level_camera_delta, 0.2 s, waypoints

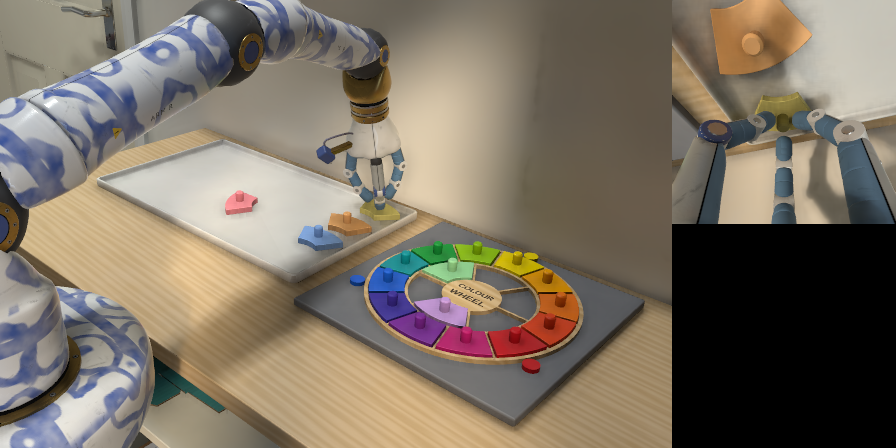R 85 505 1133, 14 98 14, -6 -13 99, 21, tips 0 -19 147, 16 9 146, -17 10 147. Base. Camera 543, 1 44 90, 100 -3 0

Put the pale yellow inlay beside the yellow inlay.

R500505500500500500495t500504500i497498500m503499500 B500500500
